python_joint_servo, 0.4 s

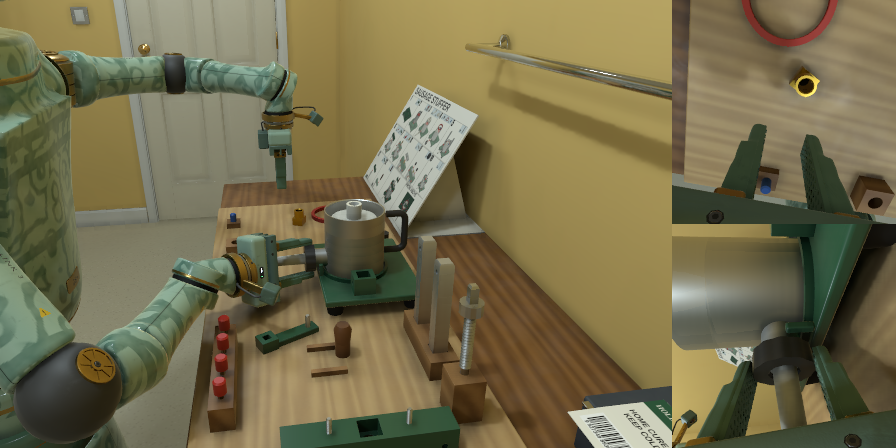R joints 52 32 -82 109 -25 -50 -1, 541 0 68, 83 54 -14, 1 -26 -97, 47. L joints 95 55 -86 99 121 -109 -102, 520 300 113, -1 0 -100, -1 -100 0, 30. Torso joints 251. Base. Camera 471 -819 485, 14 91 -39, 99 -15 -1
right.servo_j([0.916, 0.562, -1.433, 1.907, -0.437, -0.876, -0.026])
right.gripper.move(0.047)
left.servo_j([1.659, 0.956, -1.505, 1.731, 2.114, -1.895, -1.772])
left.gripper.move(0.030)
torso.move(0.251)
base.move(0.000, 0.000, 0.000)

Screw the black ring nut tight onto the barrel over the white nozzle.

right.servo_j([0.896, 0.563, -1.417, 1.895, -0.488, -0.850, 0.015])
right.gripper.move(0.057)
left.servo_j([1.659, 0.956, -1.505, 1.730, 2.113, -1.895, -1.772])
